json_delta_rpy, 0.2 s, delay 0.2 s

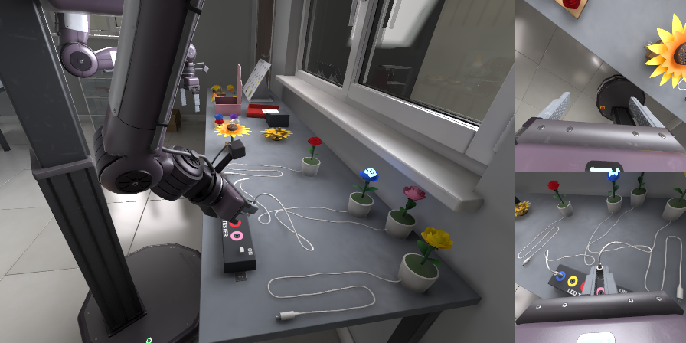R 169 -405 126, 74 0 -67, -9 -99 -10, 10. L 365 249 167, 0 0 -100, 0 -100 0, 110. Base. Camera -102 -720 456, 58 64 -50, 76 -65 5

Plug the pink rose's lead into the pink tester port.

{"right": {"position": {"x": -9.4, "y": 4.5, "z": -13.1}, "rotation": {"roll": -2.5, "pitch": -7.1, "yaw": 3.0}, "grip": 0.00}}
